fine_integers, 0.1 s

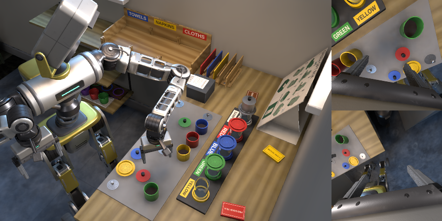R 287 -227 349, 0 0 -100, 0 -100 0, 110. L 394 155 111, 0 0 -100, -47 -88 0, 97. Base. Camera 994 -350 1209, -50 47 -73, 69 72 -2
28724,-22723,34851,31413,0,-10,11000,39405,15463,11108,-30449,7638,-40,9714,0,0,0

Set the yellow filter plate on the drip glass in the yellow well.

28743,-22752,34834,31415,2,-3,11000,35307,11965,9809,-30483,7653,-8,9714,-9,1,1
